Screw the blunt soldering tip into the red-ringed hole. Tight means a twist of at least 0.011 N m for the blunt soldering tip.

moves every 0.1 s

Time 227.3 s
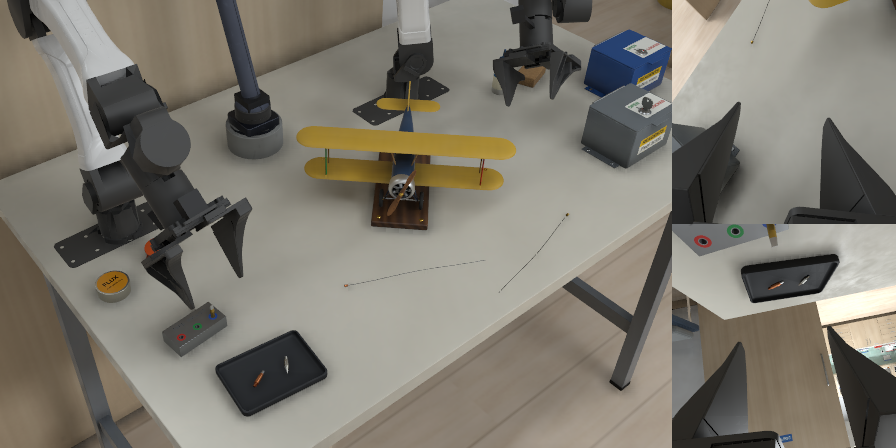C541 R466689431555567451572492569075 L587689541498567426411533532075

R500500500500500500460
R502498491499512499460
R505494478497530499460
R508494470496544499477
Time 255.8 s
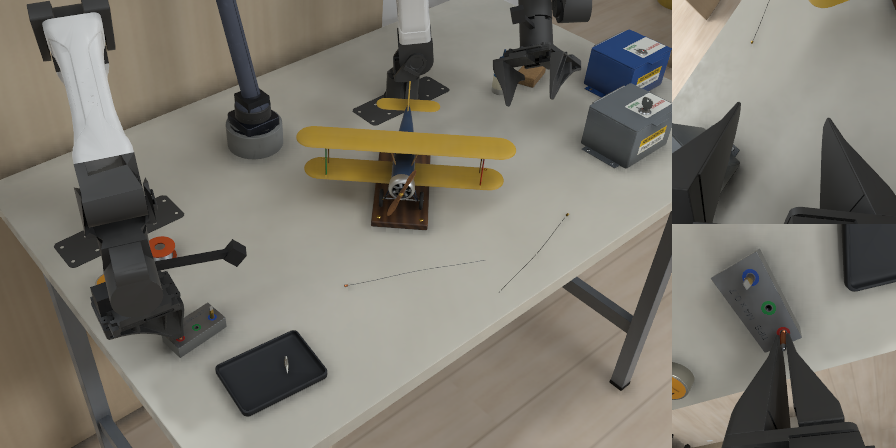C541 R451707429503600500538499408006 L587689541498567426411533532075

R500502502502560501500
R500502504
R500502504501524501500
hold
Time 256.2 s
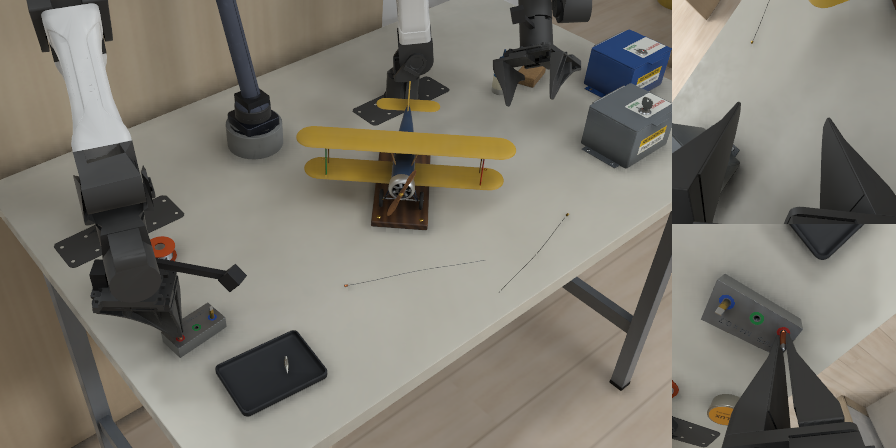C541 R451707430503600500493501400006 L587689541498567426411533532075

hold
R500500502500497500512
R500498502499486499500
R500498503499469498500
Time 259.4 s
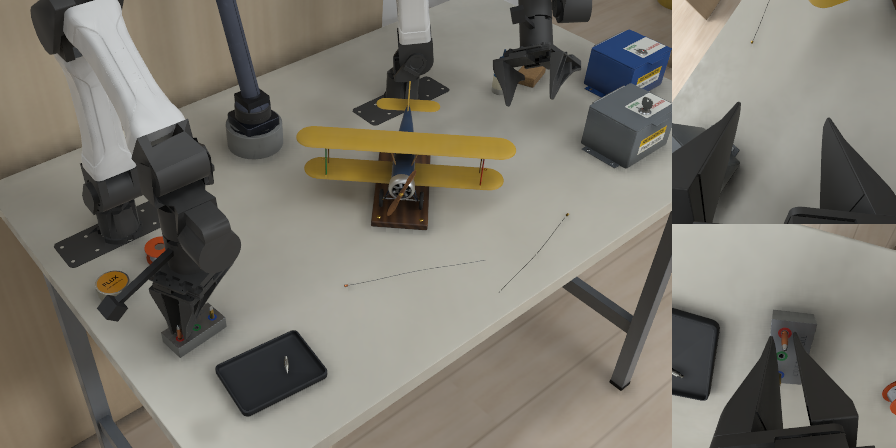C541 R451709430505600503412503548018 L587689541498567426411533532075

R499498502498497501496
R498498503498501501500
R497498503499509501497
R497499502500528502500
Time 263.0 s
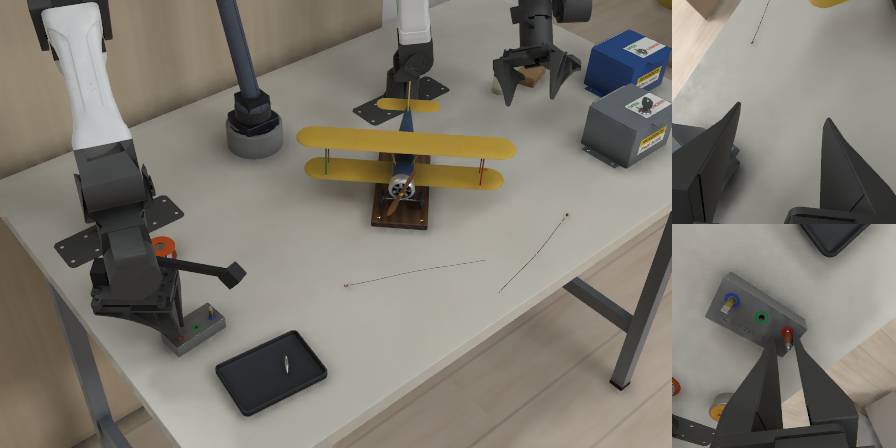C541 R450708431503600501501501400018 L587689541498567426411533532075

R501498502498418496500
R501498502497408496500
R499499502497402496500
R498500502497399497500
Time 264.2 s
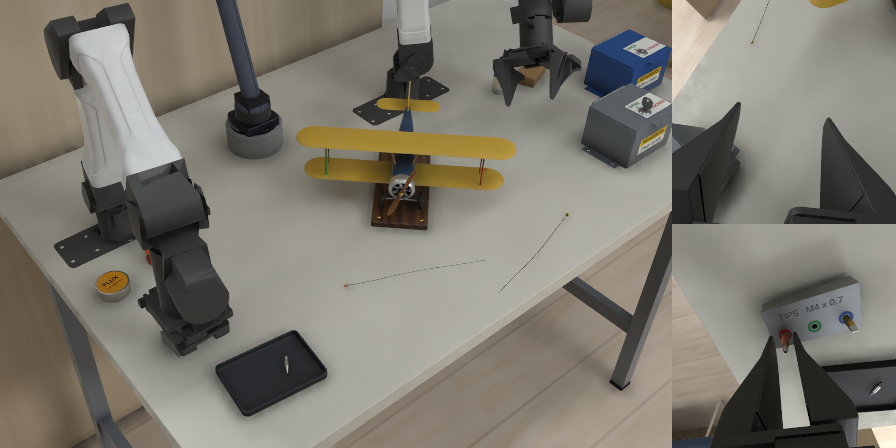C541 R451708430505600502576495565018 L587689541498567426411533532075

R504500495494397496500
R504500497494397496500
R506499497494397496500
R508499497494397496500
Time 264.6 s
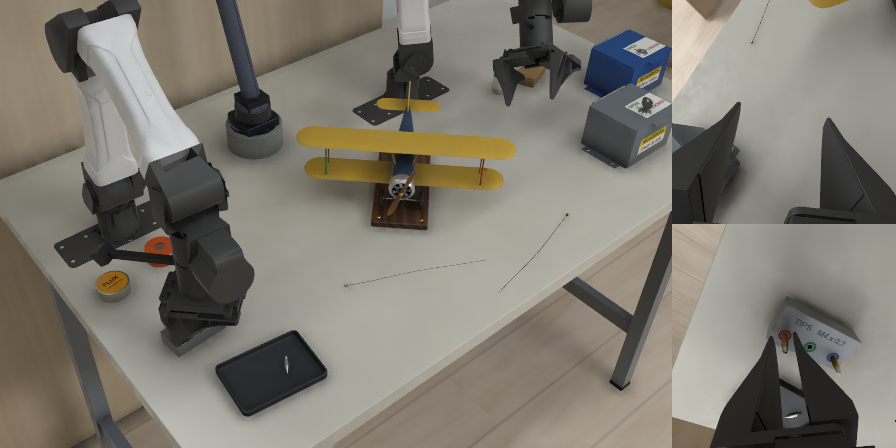C541 R451709430505600503504497600018 L587689541498567426411533532075

R509499497494399496500
R507499498494407496500
R504499498495419496500
R502499499496440496500
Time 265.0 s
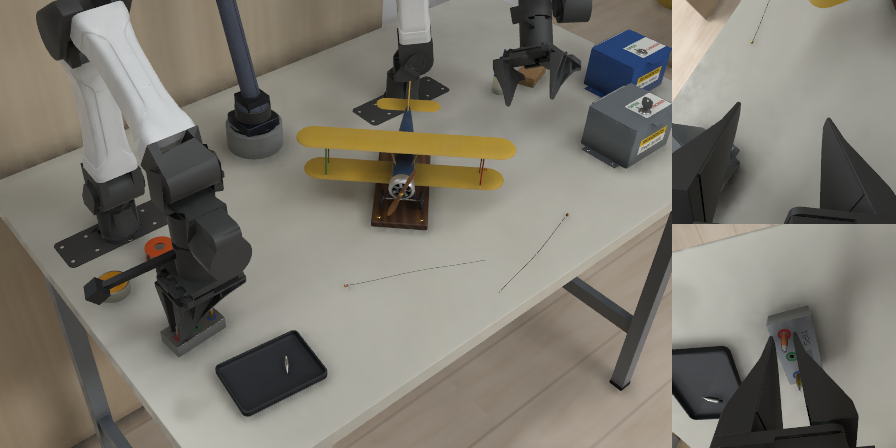C541 R451709431504600503433501575018 L587689541498567426411533532075

R500499500497460497500
hold
R500500499
hold
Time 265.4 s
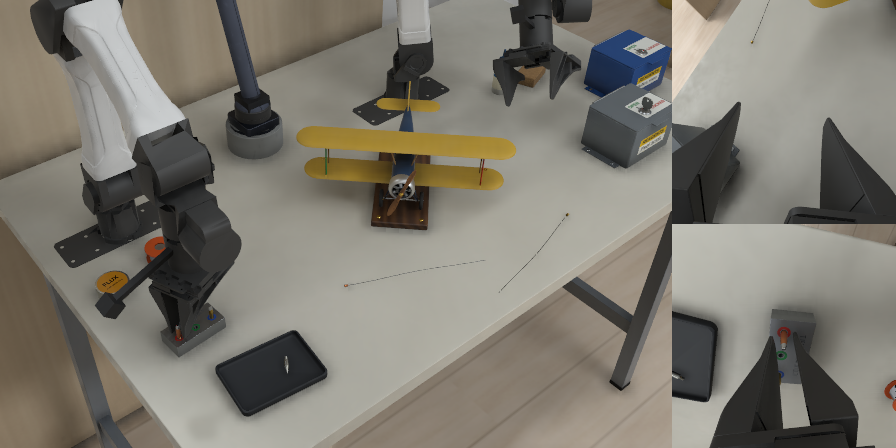C541 R451709431505600503413502550018 L587689541498567426411533532075

hold
R498499499499498499497
R495498499498499501496
R494498500499503501500
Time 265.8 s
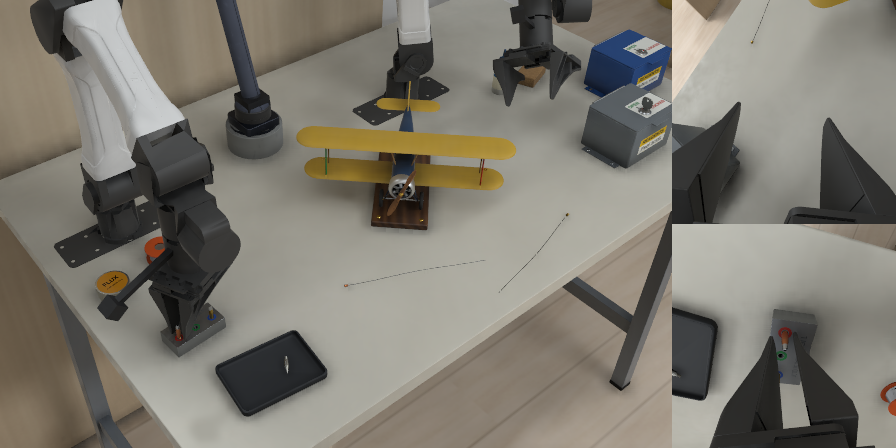C541 R451709431504600503412503548018 L587689541498567426411533532075

R493498501499511501500
R497498501500529501500
R500499501501549501500
R503500502502568502497
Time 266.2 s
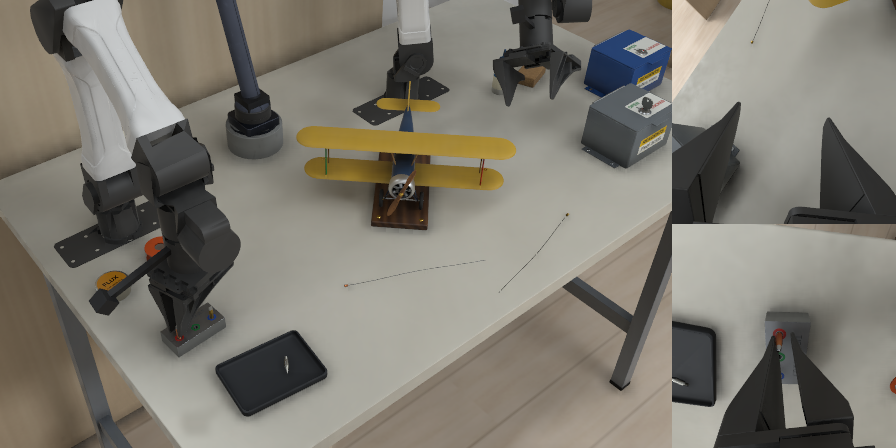C541 R450709431504600503422502562011 L587689541498567426411533532075

R506501502503582502500
R505501502504592503497
R503500502504599503500
R504500501504602502497
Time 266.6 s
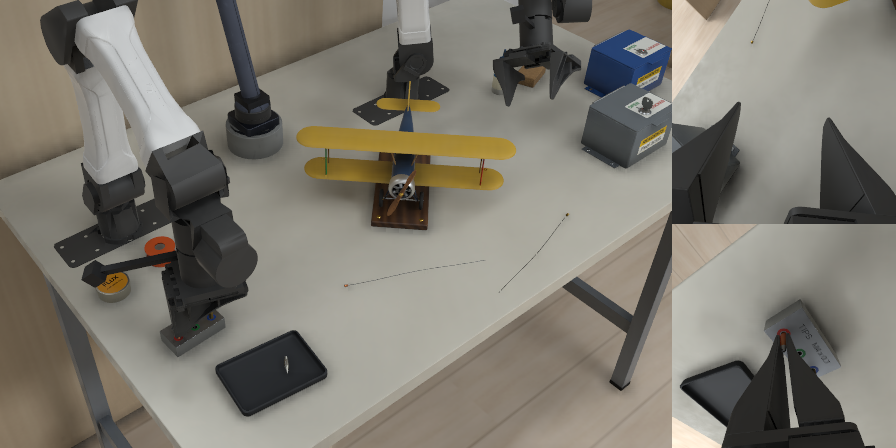C541 R451709431503600502479498598005 L587689541498567426411533532075

R506500500504604501500
R507500499503604501500
R508500498503604501509
R509500497503603501500
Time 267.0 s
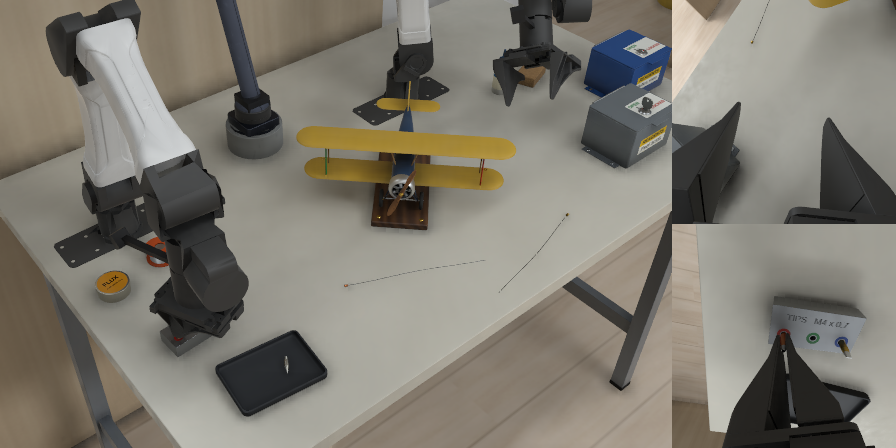C541 R451709430504600502557497582005 L587689541498567426411533532075

R509500495503603501500
R509498494503603499500
R508497493502603498500
R507497492502604498500
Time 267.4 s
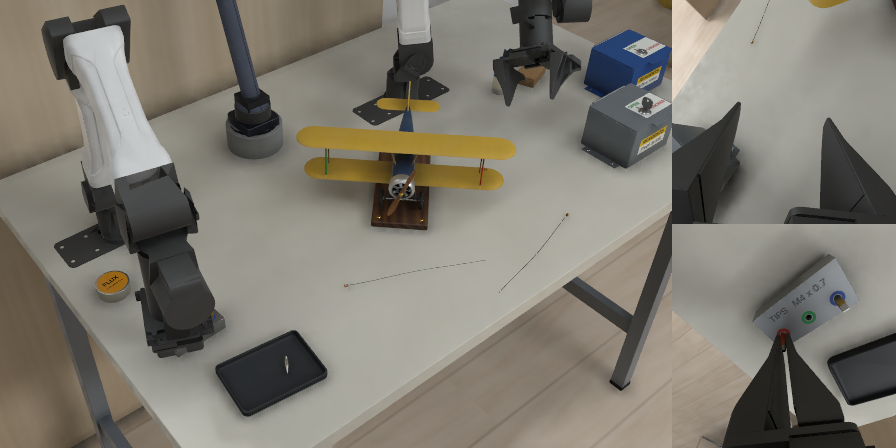C541 R451708429504600501599496514006 L587689541498567426411533532075

R506497491501604498500
R504498491501604498500
R503498491501604498500
R501498491502604498500
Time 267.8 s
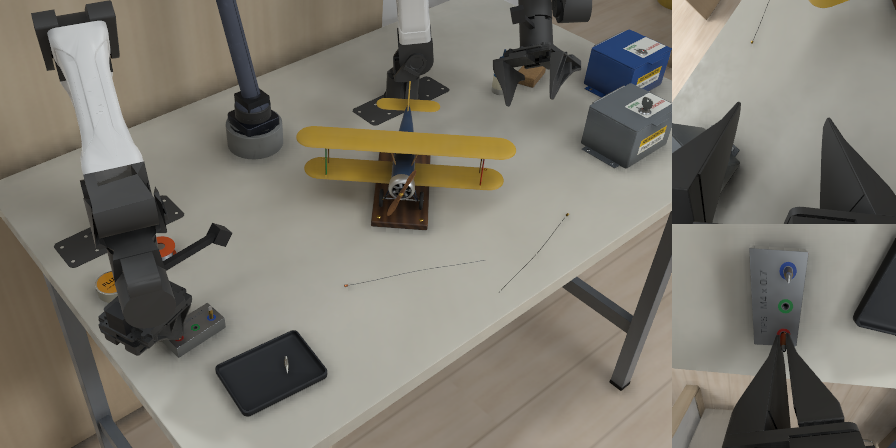C541 R451708429503600500583497445006 L587689541498567426411533532075

R500499492502601499500
R501499494502593499500
R502500497502581499500
R502500500501560499500
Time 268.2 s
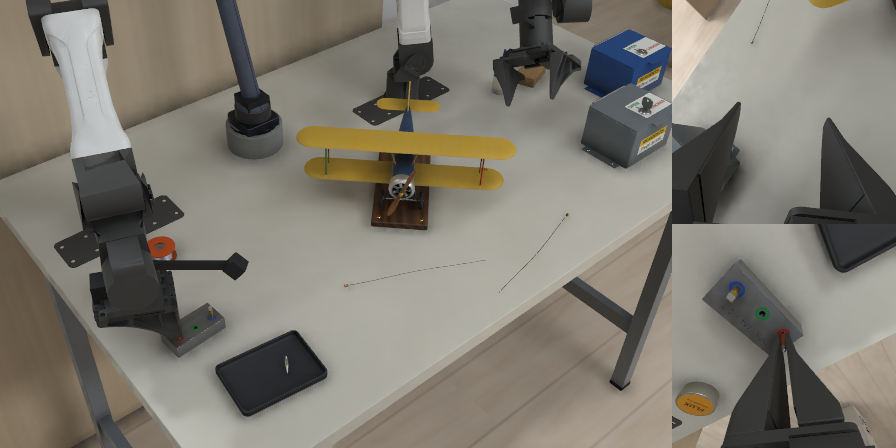C541 R451708429503600500514500401006 L587689541498567426411533532075

R501501502501540500500
hold
R500500502
hold
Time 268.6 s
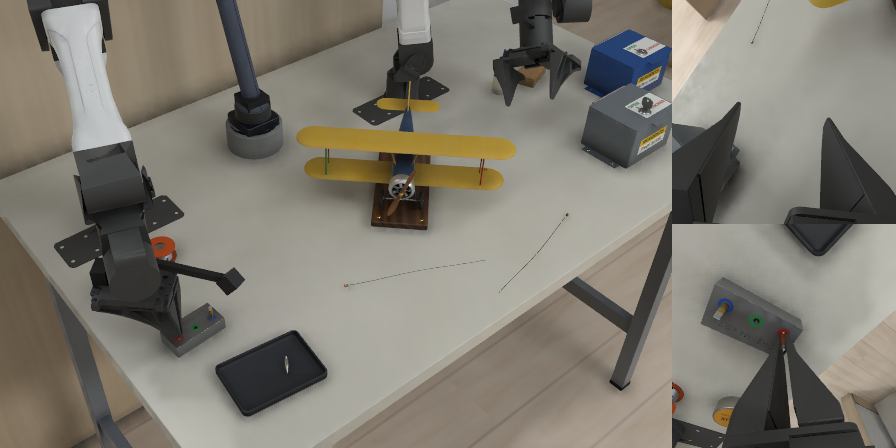C541 R451708430503600500490501401006 L587689541498567426411533532075

hold
R501499502499497500512
R500499501499488499500
R500498502500471498500
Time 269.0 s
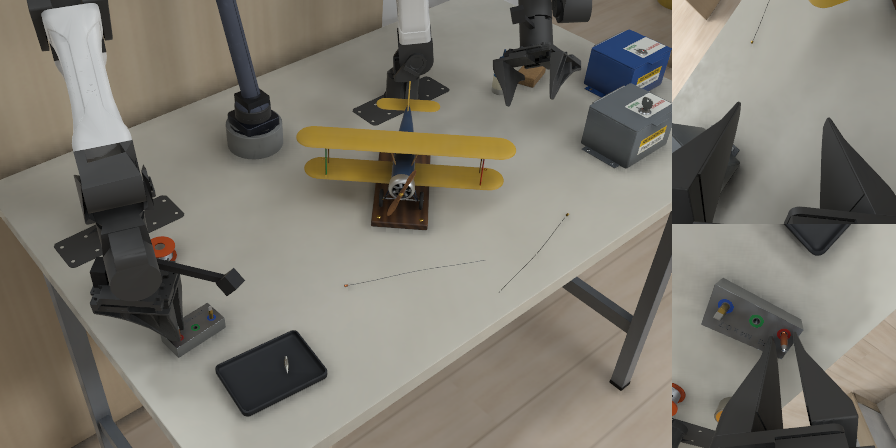C541 R451708430503600501490501400018 L587689541498567426411533532075

R499497503500452497500
R500497504499433497500
R501497502498418496500
R500498503497407496500
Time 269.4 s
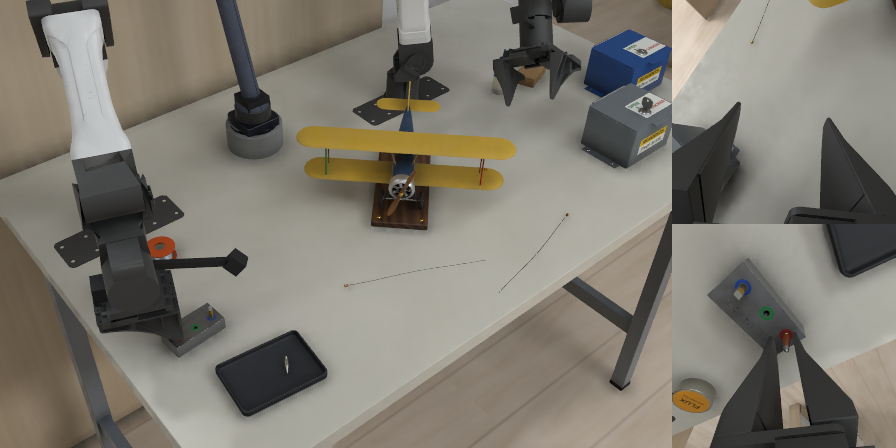C541 R451708430504600501535500406018 L587689541498567426411533532075

R499499503497401496500
R497500503497399497500
R497501502497397497500
R498501501497397497500
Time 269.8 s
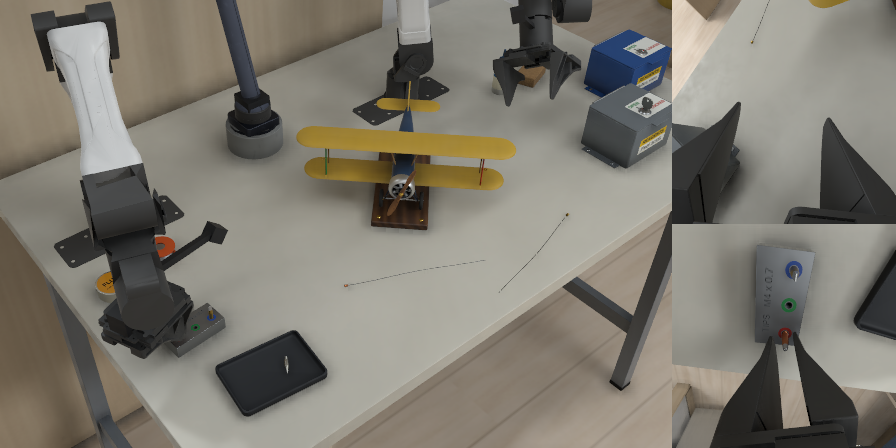C541 R451708430505600501591496459018 L587689541498567426411533532075

R498501500497397497500
R499501498497398497500
R500501497497398497500
R501500496496398497500
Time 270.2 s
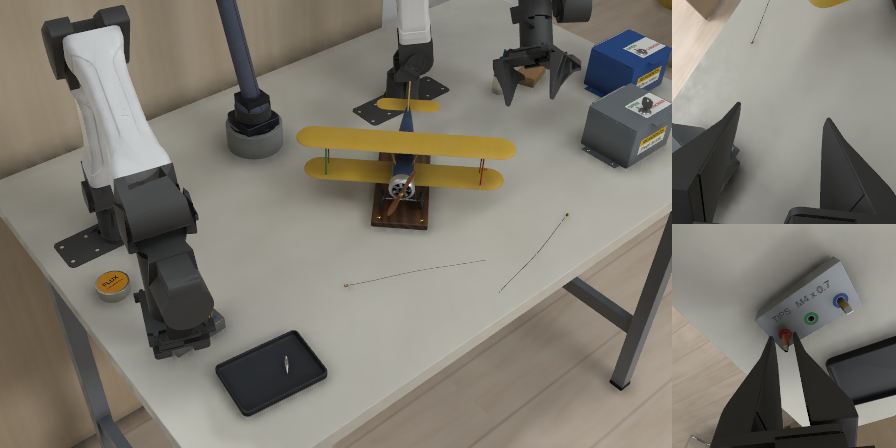C541 R451708430505600502592495539018 L587689541498567426411533532075

R502500496494397497500
R503500495494397496500
R504500496494397496500
R504500497494396496500
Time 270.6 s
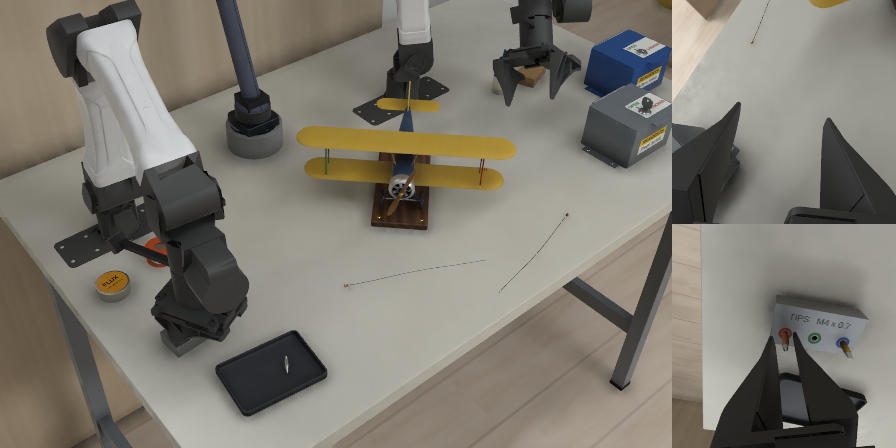C541 R451709430505600502534496594018 L587689541498567426411533532075

R505499497494396496500
R507499496494397496500
R508499497494399496500
R506499498494408496500
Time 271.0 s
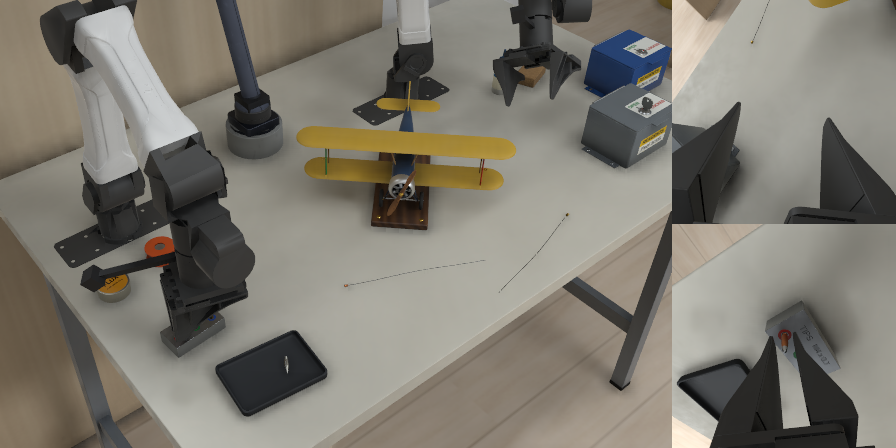C541 R451709430504600503456499590018 L587689541498567426411533532075

R504499499495419496500
R502499499496440496500
R501499500
R501500499498476497500
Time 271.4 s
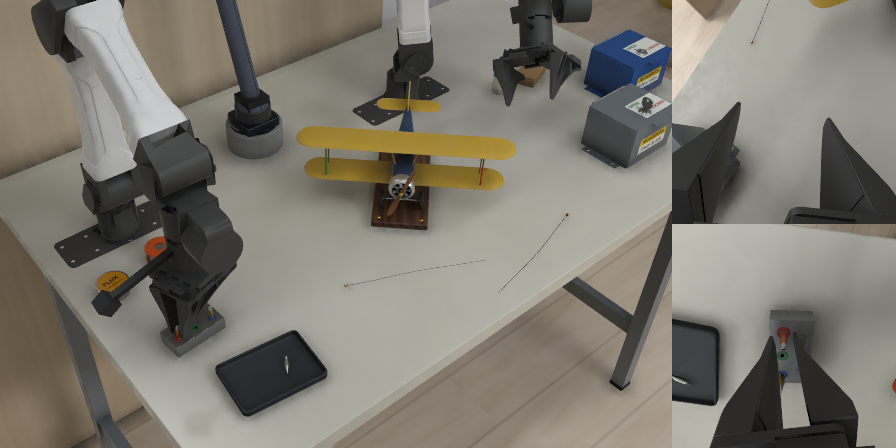C541 R451709431505600503416502555018 L587689541498567426411533532075

hold
hold
hold
R501501501499497500497
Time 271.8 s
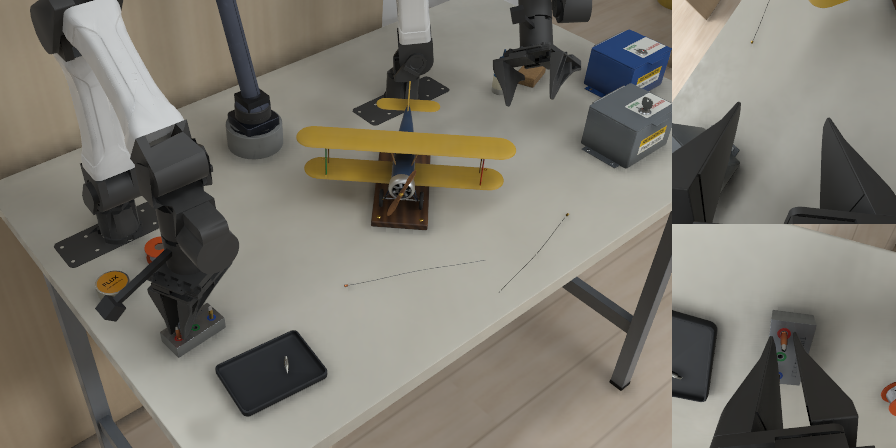C541 R451709431505600503413503549018 L587689541498567426411533532075

R500501502499497502496
R498502503500501502500
R497502504500509502497
R498500502501527502500
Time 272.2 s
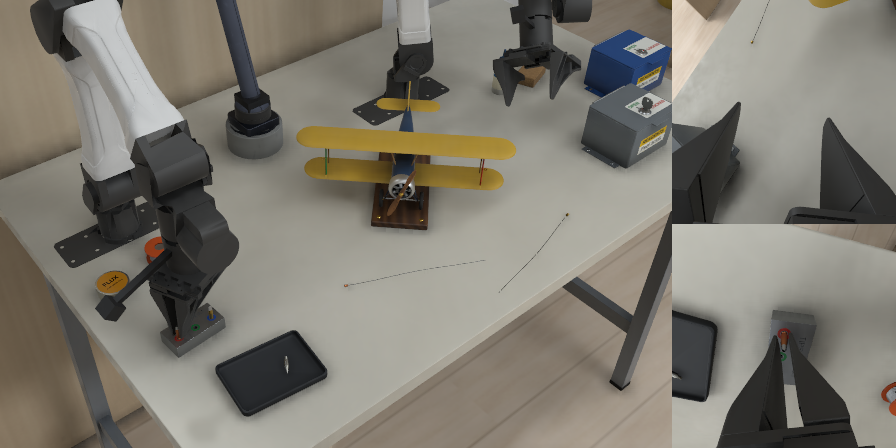C541 R451709431504600503413502549011 L587689541498567426411533532075

R500499501501548501497
R503500503503567502500
R504501504505583503500
R503501504505593503500
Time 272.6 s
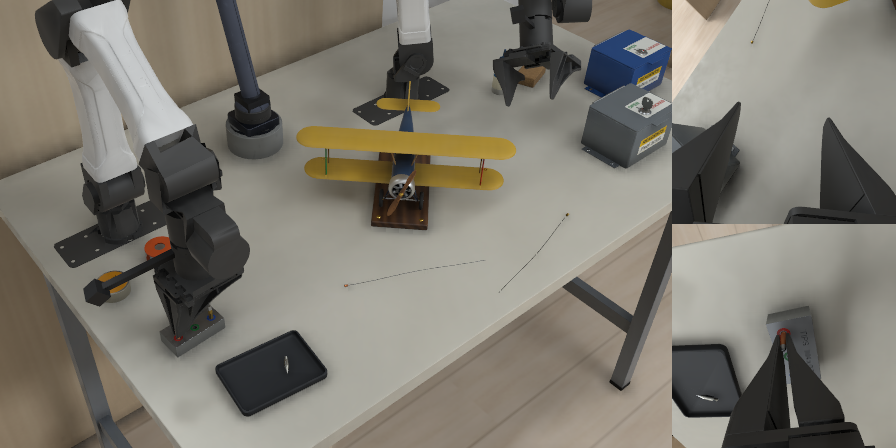C541 R451709431504600503437500577006 L587689541498567426411533532075

R503500503505600503500
R504500502504603503500
R505500502504604502500
R507500501504604502500
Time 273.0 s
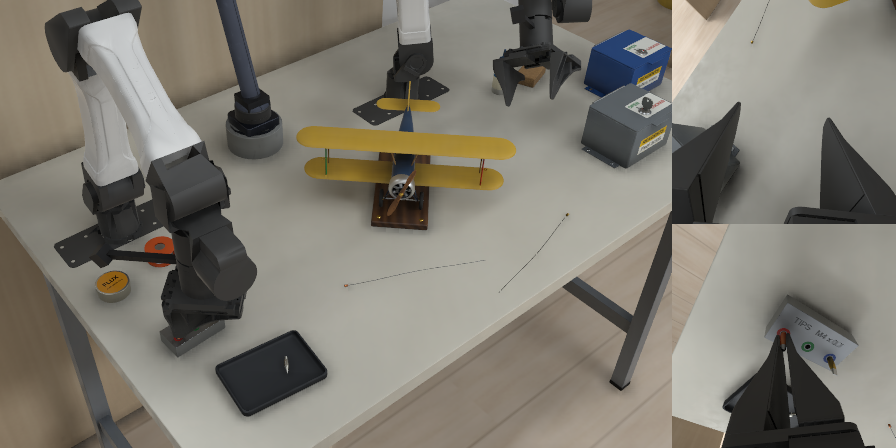C541 R451709430504600502520497598006 L587689541498567426411533532075

R508500499504603502500
R508500498504603501500
R509499497504603501500
R508498496503603500500
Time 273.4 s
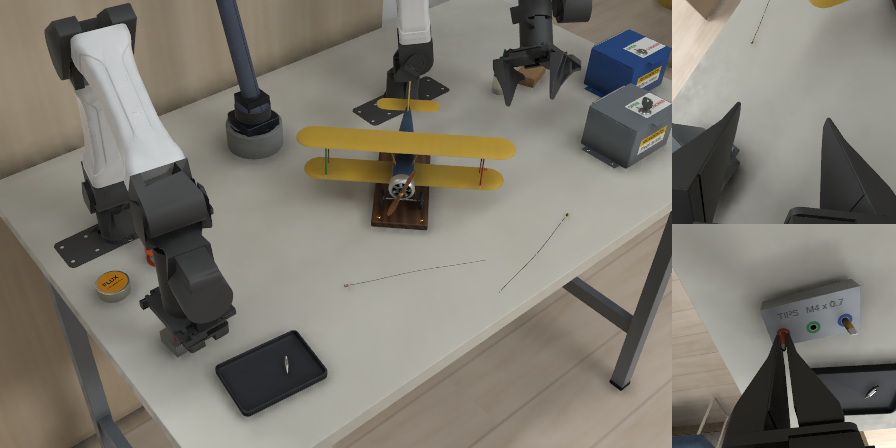C541 R451708430504600501585496552006 L587689541498567426411533532075

R508497495503603499500
R507497494503603499500
R506498494503604499500
R504498494502604499500
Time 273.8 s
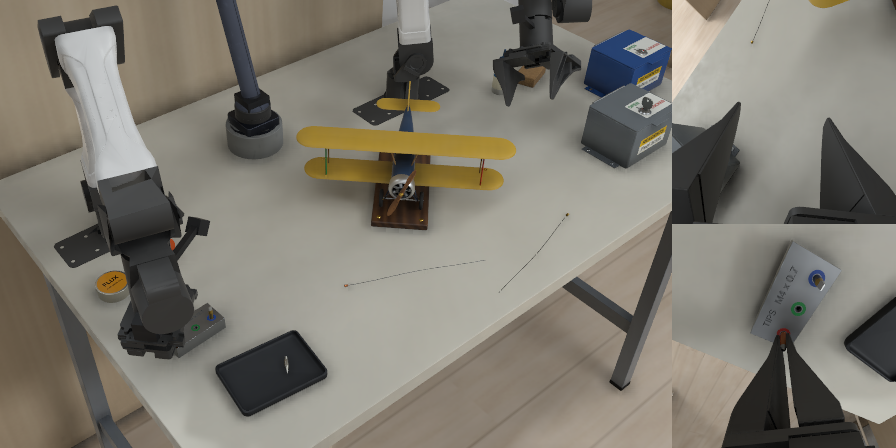C541 R451708429504600501598496483006 L587689541498567426411533532075

R503498493502604499500
R501499493503603499500
R500499494503601499500
R501500496503593499500
